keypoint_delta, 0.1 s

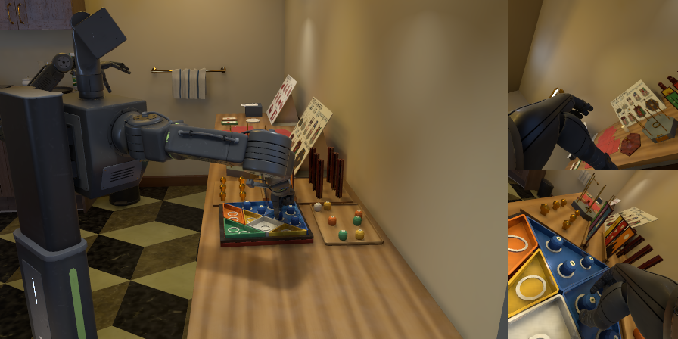R 73 563 1299, 1 100 5, 25 -5 97, 19, tips 12 18 104, 12 61 105, 6 38 57, -8 34 51, -18 34 46. L -510 209 1728, 57 76 30, -67 64 -36, 81, tips 13 10 103, 18 -89 104, 3 -90 105, -11 -90 102, -24 -88 86. Base. Camera 606, 0 31 95, 100 0 0

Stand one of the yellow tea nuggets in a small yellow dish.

R504483498500499505499499496t500500500i500499500m499500503r500500502l500499503 L500500500500500500500500500 B500500500
